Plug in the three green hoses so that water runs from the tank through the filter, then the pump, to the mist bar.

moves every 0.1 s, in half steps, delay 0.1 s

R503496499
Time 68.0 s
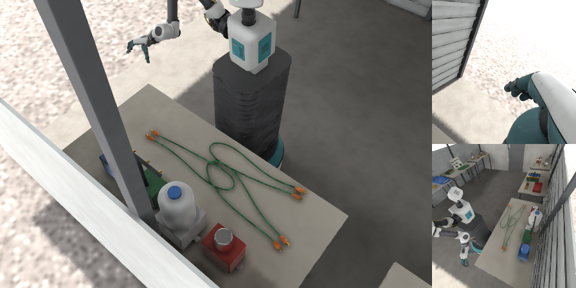C554 R397836633472595490413479545096t515488623i521606624m504606625r487607622l472604602e455749691

hold
Ri501500500r500489501l500498501
Ri502500500m501500500r500458494l502476507
Ri502500500m502500500r502437467l506446496
Rm502500500r503450448l507440468
Rl505463455
Rr501497480l501490465
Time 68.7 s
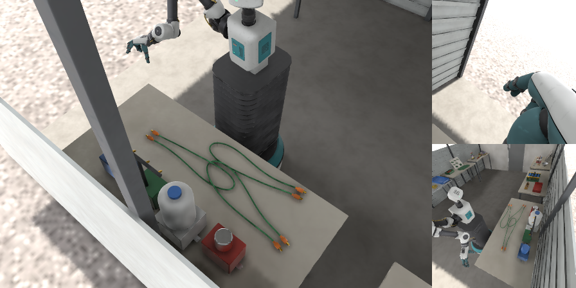C554 R397836633472595490413479545096t515488623i523605624m506606625r490540580l478541586e455749691

Rl500500486
Rr500501495l500501494
B500501504
Rr500500498 B502505514
Rr500500499 B504511529
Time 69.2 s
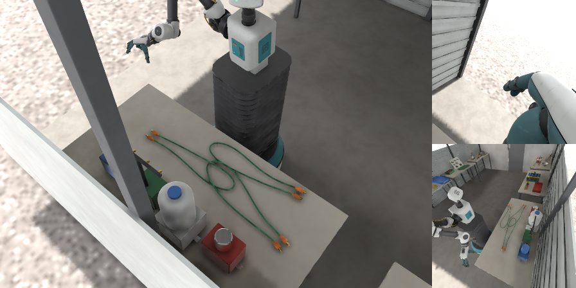C554 R398836631472595489412479544096t515488623i523606624m506606625r490540567l479539560e454749689

B505516543
B506520555
B507523565
B507526571
B507527575
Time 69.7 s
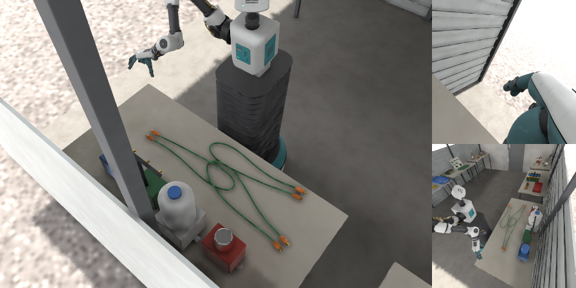C554 R408835596474595485406479527096t515488623i523606624m506606625r490540566l479539560e453748660

B508528576
B508526573
B507524568
B506521560
B505518548
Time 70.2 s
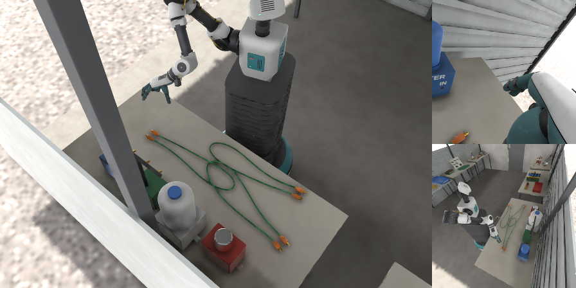C554 R432836550479596479402479502096t515488623i523606624m506606625r490540566l479539560e459749625

B504513535
B502507521
hold
hold
hold
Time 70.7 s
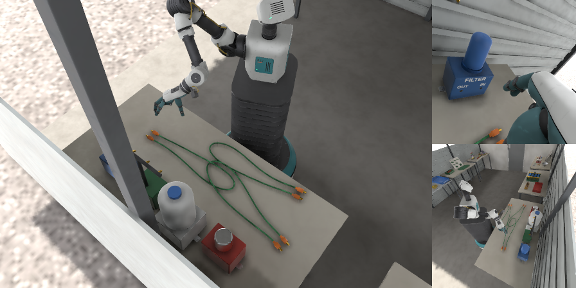C554 R443836537481595477402479493096t515488623i523606624m506606625r490540566l479539560e461749616

hold
hold
hold
hold
hold
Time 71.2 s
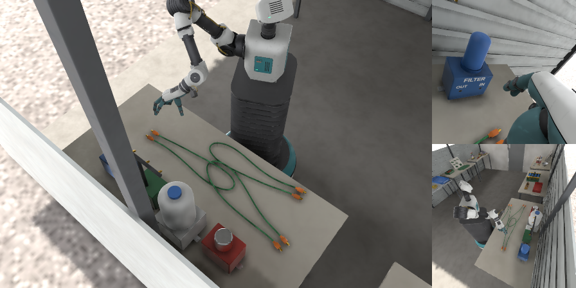C554 R443836537481595477402479493096t515488623i523606624m506606625r490540566l479539560e462749616

hold
hold
R503496499500498500500
R501496498502496501500
R498496499502494501500
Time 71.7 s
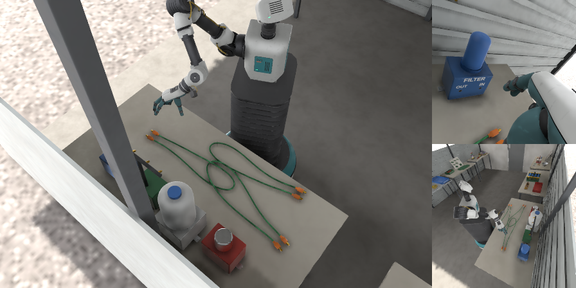C554 R443836537482596477402479492096t515488623i523606624m506606625r490540566l479539560e461749616

R496496498502492501500
R493496496503490499500
R491496496504488500500
R489498495504486502500
R488498497503484504500
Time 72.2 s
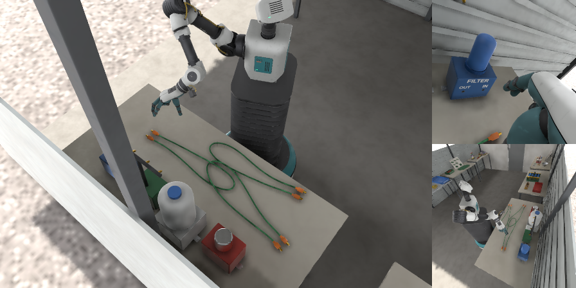C554 R440836536483596478404479482096t515488623i523606624m506606625r490540566l479539560e455755620

R486500497503482504500
R481500497503480504500
R479500498505480504500
R479502498506482505500
R478504500505482507500
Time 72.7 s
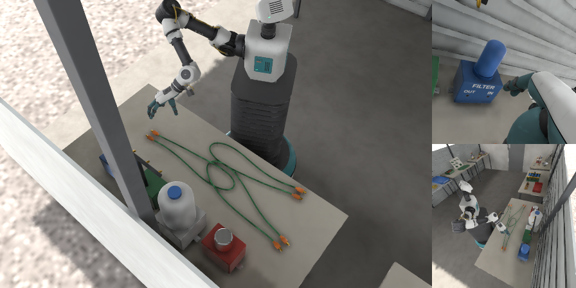C554 R435837535484597479409478466096t515488623i523606624m506606625r490540566l479539560e444770629

R475508501505482509500
R472510502505482509500
R471512504505482509500
R472516506506482510500
R474522507505484512500
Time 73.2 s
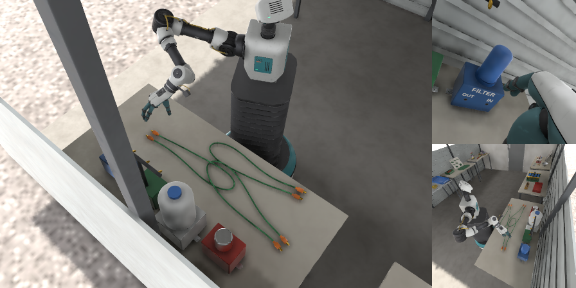C554 R427840536480596481417473451096t515488623i523606624m506606625r490540566l479539560e435793636

R474524507507486512500
R476528508507488512500
R478530509510488512500
R481534511510490512500
R484536510510490512500
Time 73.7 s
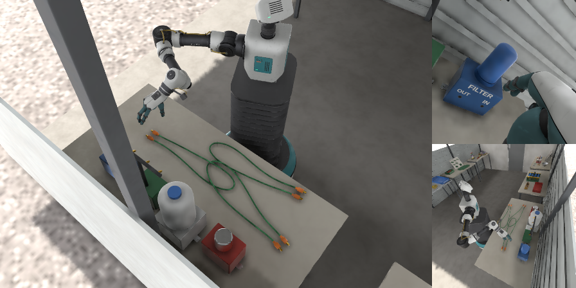C554 R420848539473595486426470440096t515488623i523606624m506606625r490540566l479539560e434820640

R488538510511492510500e521612499
R491540509513492509500e526602497
R496540509513492509500e528592494
R498540508512494508500e533586492
R501538507513494506500e534578490
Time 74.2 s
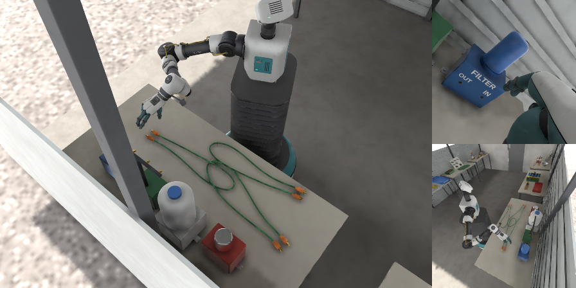C554 R418858542467594492432471432096t515488623i523606624m506606625r490540566l479539560e440845639

R504536506513494506500
R506534505513494506500
R508532506512496503500
R509528504510496503500
R509524504510496503500
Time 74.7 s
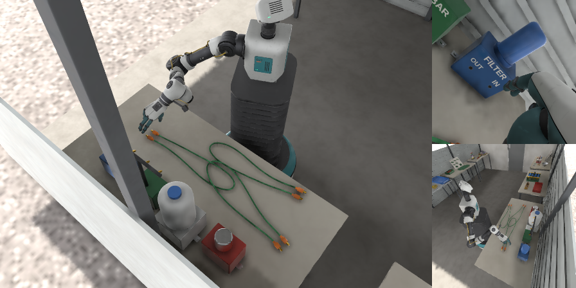C554 R418868544463593501437476426096t515488623i523606624m506606625r490540566l479539560e449860635

R510518503508498502500
R510514503506498501500
R508510502504498502500
R505506503504498502500
hold
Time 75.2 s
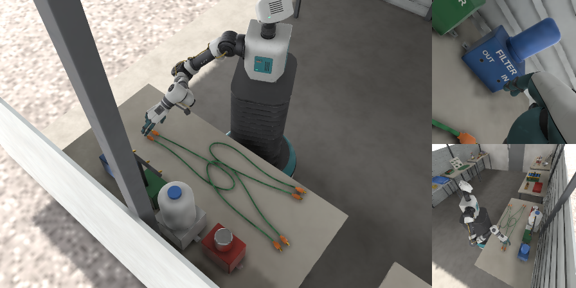C554 R420872545462592505439479424096t515488623i523606624m506606625r490540566l479539560e453867634

R503498499
hold
hold
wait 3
R505494498
R507492499
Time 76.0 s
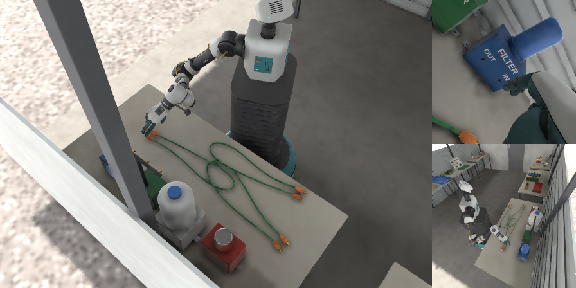C554 R420872545462592506439480424096t515488623i523606624m506606625r490540566l479539560e454867633

hold
hold
hold
R506498501505500504500t500509501i500488501m500491500
R511500501507500508500t500512501i500485501m500488500
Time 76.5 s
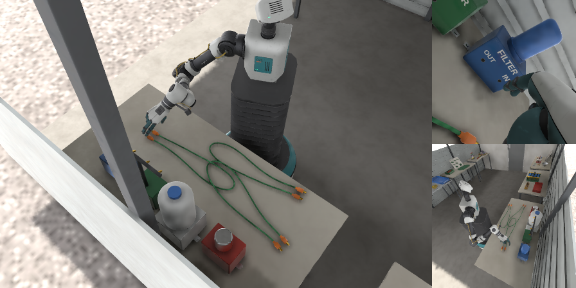C554 R420872545461592506439480423096t515490624i523602625m506604625r490540566l479539560e455869632

R516502499511502510500t500514501i501487500m500488500
R516502499511502510500t500512500i501489500m500488500
R515504501512500512500t500512500i500488500m500488500
R514506503514500513500t500512500i500488500m500488500
R515508501514502513500t500512500i500488500m500488500
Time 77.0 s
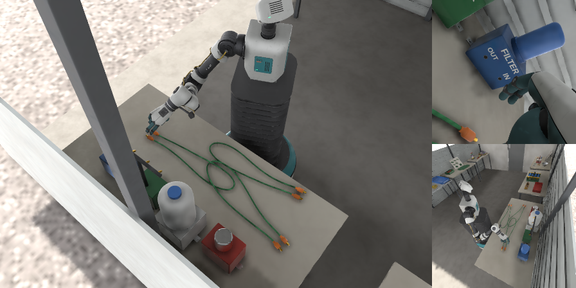C554 R423873545454588514440481422059t515509624i524581625m506585625r490540566l479539560e469881621

R515508501514502513500t500510500i500489500m500488500
R513508502513500511500t500509500i500495500m500489500
R508506502510500507500t500507500i500496500m500495500
R504504500506500505500t500503500m500496500
R503504499505500507500t500499500i500499500m500499500
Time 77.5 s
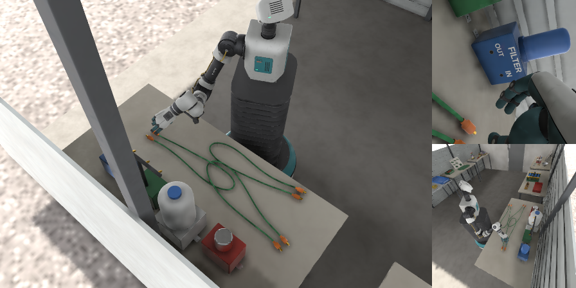C554 R425875545447581524441484421031t515524625i524569626m506570625r490540566l479539560e479886615

Rt500506499i499496499m500495499r500500499l500500499
Rt500501500i500499500m500499500r500501500l501500500
Rt500507499i500497500m500497499r500500499l500500499
Rt500499500i500502500m500502500r500500501l500500501
hold
Ri500502500
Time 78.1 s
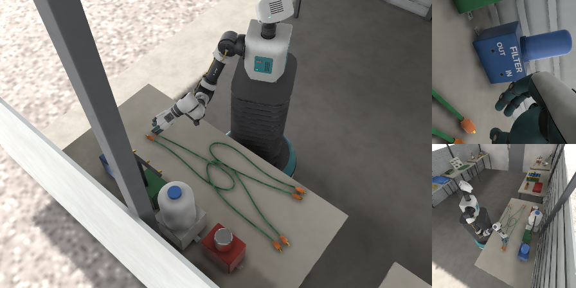C554 R425876545445580525442484420026t515526624i523568625m506568625r490540566l479539560e481887614

R504496502
R503496504
hold
hold
hold
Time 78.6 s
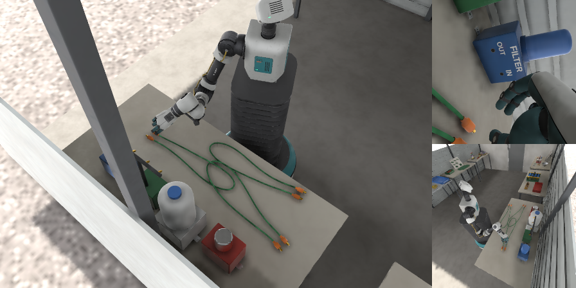C554 R425876546445580525442484420028t515525624i524568625m506569625r490540567l478539560e480887615

R490516502
R477536502
R462556504
R458564504
R461566507
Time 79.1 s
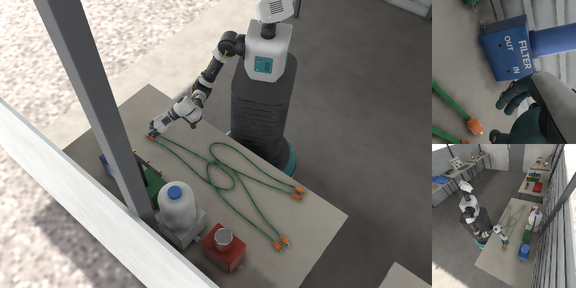C554 R418886546445580525441485420028t515525624i524568625m506569625r490540567l478539560e476885622

R467562508
R478550509
R485536508
R496516505
hold
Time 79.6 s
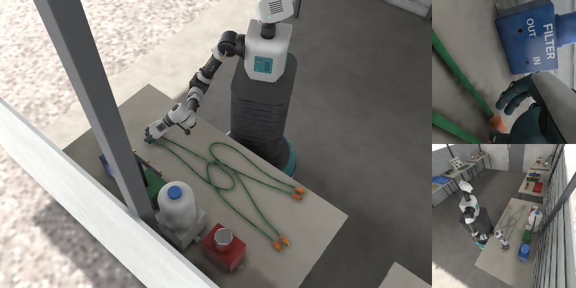C554 R412898548445580525442484420028t514526624i524568625m506569625r490540567l478539560e475884629

hold
hold
R502498501
R502500501499500497500t501499501
R502504501
R502508501t502499501
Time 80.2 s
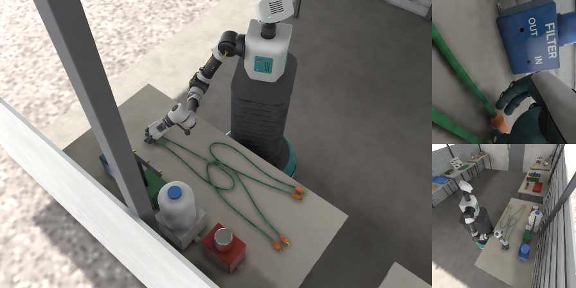C554 R412898548446580524441485420028t513526624i524568625m506569625r490540567l478539560e474884629

R502496501
R499496502t504498500
hold
Rt503498500
hold
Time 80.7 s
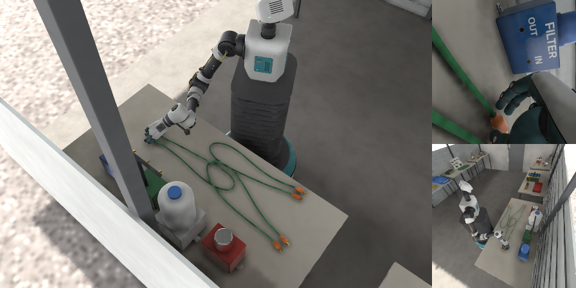C554 R412898548446580525441485420028t514525624i524568625m506569625r490540567l478539560e474884629

hold
R502500501499498502500t502502501i500497500m500497500
R503502499501498503500t501504500i500496500m500496500
R502506501t501505500i500496500m500496500
R502506501t501506500i500495500m500496500
R502506501m500496500
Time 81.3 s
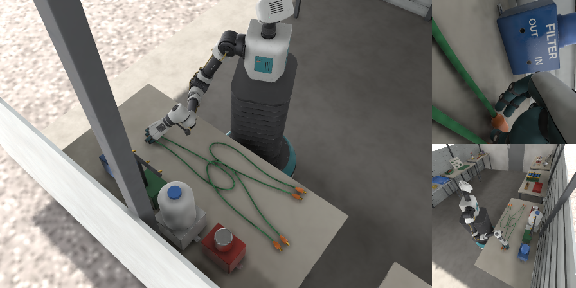C554 R412898548445580524442484420020t513529624i523565625m506564625r490540567l478539560e475884629

Rt502505500i500495500m500496500
Rt501500500i500494500m500495500
Ri500493500m500501500
Ri500492499
Ri500491499
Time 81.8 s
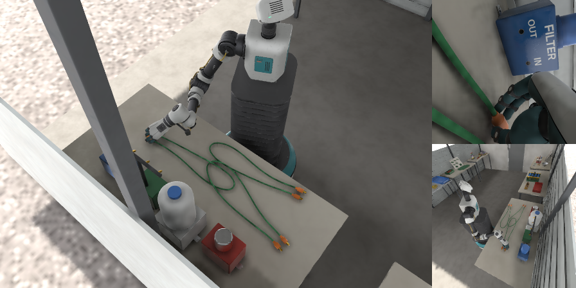C554 R412898547444579523443483420017t514530625i523562627m506562625r490540567l478539560e475884629

Rt502511497i500492497m500494498r500500499l500500499
Rt503521493i499488495m500489496r500500497l501500497
Rt504527490i497484493m499487495
R503508504i497483493r500500497l501500497
Rt503523491r500500497l501500497
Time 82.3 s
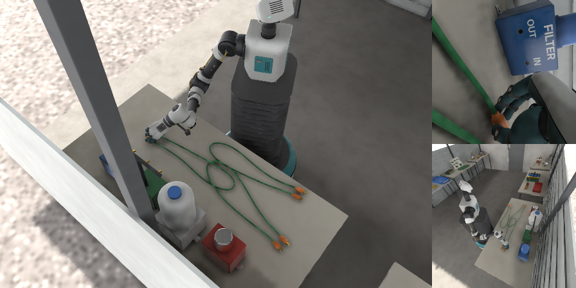C554 R412898547444579523443483420012t515534624i523561626m506560625r490540564l479539557e475884629

Rr500500497
Rr500500497l500500498
Rt503523491r500500497l500500498
hold
R503492504t503522492i498485495r500501498l500501498
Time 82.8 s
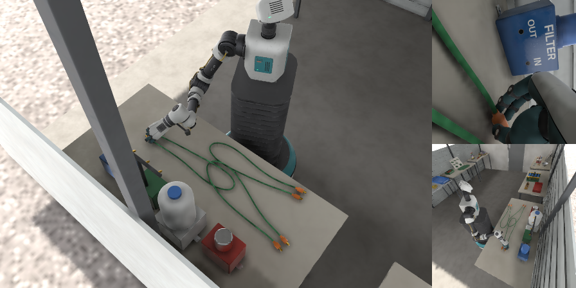C554 R412898547444579523443483420011t514534624i523561626m505560625r491540559l479539554e475884629

R503468504t503521492m501489495
R502440501r499501498
R502418501t502514496i498489497m500493497r499501498l500501499
R504424502
R502438501t501514496i498489496r500502499l500501499
